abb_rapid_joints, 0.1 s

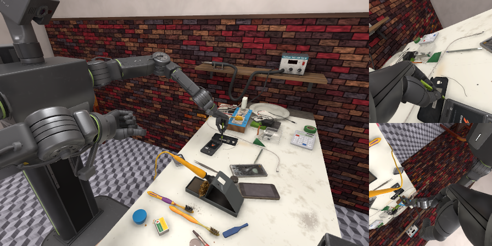R joints 82 49 -74 112 130 -42 -139, 485 -5 317, 60 76 -24, -79 54 -29, 16, tips 14 20 91, 14 59 92, 5 37 62, -8 34 56, -18 33 50. L joints 99 70 -124 90 49 -45 90, 567 478 81, 13 -7 -99, -75 -66 -5, 0, tips 16 -29 104, 14 -46 106, 5 -38 53, -8 -34 48, -17 -32 45. Torso joints 660. Camera 762 -318 558, -40 78 -48, 89 46 0
T_ROB_R: MoveAbsJ [81.6,49.4,-74.1,111.7,129.6,-42.3,-139.3], vmax, fine, tool0;
T_ROB_R: g_MoveTo 15.5;
T_ROB_R: Set_thumb [14.0,19.6,90.8];
T_ROB_R: Set_index [14.2,58.6,91.7];
T_ROB_R: Set_middle [5.4,36.7,62.1];
T_ROB_R: Set_ring [-8.3,33.8,55.7];
T_ROB_R: Set_little [-18.1,33.2,50.0];
T_ROB_L: MoveAbsJ [98.9,69.5,-123.9,89.6,48.6,-45.2,89.7], vmax, fine, tool0;
T_ROB_L: g_MoveTo 0.0;
T_ROB_L: Set_thumb [16.1,-29.0,104.4];
T_ROB_L: Set_index [13.8,-45.5,105.7];
T_ROB_L: Set_middle [5.3,-37.7,52.9];
T_ROB_L: Set_ring [-8.0,-34.2,48.0];
T_ROB_L: Set_little [-17.1,-31.5,45.4];
Set_torso [659.8];

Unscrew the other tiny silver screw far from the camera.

T_ROB_R: MoveAbsJ [81.6,49.4,-74.2,111.7,129.5,-42.3,-139.3], vmax, fine, tool0;
T_ROB_R: g_MoveTo 15.3;
T_ROB_R: Set_thumb [14.2,18.9,91.2];
T_ROB_R: Set_index [14.7,58.9,91.7];
T_ROB_R: Set_middle [5.5,36.1,62.0];
T_ROB_R: Set_ring [-8.4,33.9,55.4];
T_ROB_R: Set_little [-17.6,33.1,49.9];
T_ROB_L: MoveAbsJ [100.6,72.4,-126.6,82.8,78.0,-24.2,39.1], vmax, fine, tool0;
T_ROB_L: Set_thumb [16.0,-49.3,96.2];
T_ROB_L: Set_index [17.6,-24.7,95.8];
T_ROB_L: Set_ring [-8.2,-34.4,47.7];
T_ROB_L: Set_little [-16.9,-32.3,45.1];
